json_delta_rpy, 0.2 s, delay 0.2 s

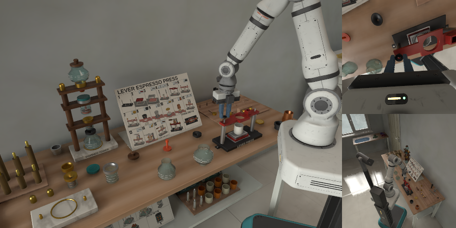R 410 -82 163, 0 0 -100, -81 -58 0, 22. Base. Camera 308 952 717, 29 -83 -47, -95 -32 -2

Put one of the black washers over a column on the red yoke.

{"arm": {"position": {"x": 0.7, "y": 0.0, "z": -5.9}, "rotation": {"roll": 0.3, "pitch": 0.1, "yaw": 0.0}, "grip": 0.15}}
